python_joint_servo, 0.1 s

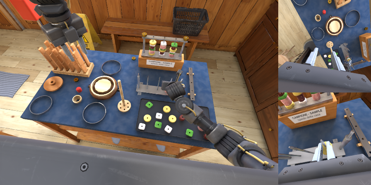R joints 25 15 -53 91 21 -66 -144, 613 -122 98, 71 -2 -70, -3 -100 -1, 13. L joints 134 36 -127 118 -66 26 -142, 465 280 421, 0 0 -100, 78 -62 0, 44. Torso joints 875. Base. Head 7 58. Camera 117 9 756, 53 6 -85, 12 -99 0
right.servo_j([0.438, 0.256, -0.928, 1.587, 0.375, -1.160, -2.516])
right.gripper.move(0.013)
left.servo_j([2.334, 0.625, -2.218, 2.058, -1.154, 0.459, -2.483])
left.gripper.move(0.044)
torso.move(0.875)
base.move(0.000, 0.000, 0.000)
head.move(0.122, 1.012)

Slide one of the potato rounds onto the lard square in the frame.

right.servo_j([0.423, 0.245, -0.922, 1.532, 0.353, -1.112, -2.499])
left.servo_j([2.334, 0.622, -2.219, 2.053, -1.155, 0.462, -2.486])
head.move(0.121, 1.012)
